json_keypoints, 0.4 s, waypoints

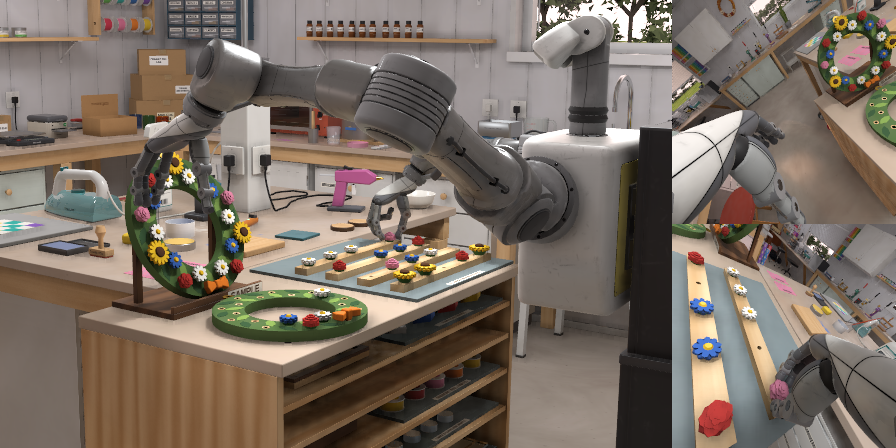R 749 -544 903, 0 0 -100, 78 63 0, 25, tips 15 29 134, 25 71 135, 7 69 135, -11 44 71. L 523 497 1152, 0 0 -100, -100 0 0, 104, tips 9 10 133, 25 -112 135, 6 -113 135, -11 -113 131. Base. Camera -546 1704 1421, 53 -82 -19, -84 -54 1
{"right": {"points": [748.7, -543.1, 1022.8, 731.1, -557.7, 902.8, 766.3, -529.3, 902.8], "thumb": [15.0, 28.6, 133.9], "index": [25.5, 70.5, 135.5], "middle": [6.7, 69.4, 135.1], "ring": [-10.7, 43.6, 70.9]}, "left": {"points": [523.6, 496.6, 1271.9, 461.5, 496.6, 1152.1, 585.2, 496.6, 1151.8], "thumb": [8.8, 9.9, 133.1], "index": [24.9, -112.5, 134.8], "middle": [6.5, -112.6, 135.3], "ring": [-11.3, -113.2, 131.3]}, "base": [0.0, 0.0, 0.000]}

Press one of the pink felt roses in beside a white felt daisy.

{"right": {"points": [748.4, -543.1, 1049.7, 738.2, -551.8, 929.8, 758.6, -535.3, 929.7], "thumb": [17.3, 54.5, 125.7], "index": [23.8, 56.4, 131.2], "middle": [6.2, 57.3, 129.8], "ring": [-10.7, 43.7, 65.9]}, "left": {"points": [523.4, 496.5, 1272.2, 461.3, 496.4, 1152.3, 585.0, 496.4, 1152.0]}, "base": [-0.1, 0.1, 0.000]}
